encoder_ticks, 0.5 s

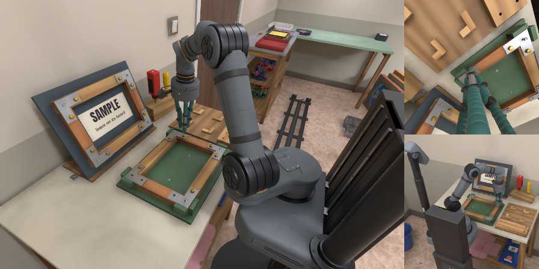R joints -51 88 31 87 -20 73 26, 479 -119 72, 1 0 -100, -99 -11 -1, 19. Torso joints 699. Base. Camera 124 487 582, 32 -72 -62, -89 -46 7
1468,3050,2396,3040,1818,2878,2349,19,699,0,0,2048

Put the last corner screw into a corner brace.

1602,3111,2390,3045,1816,2882,2152,19,699,0,0,2048
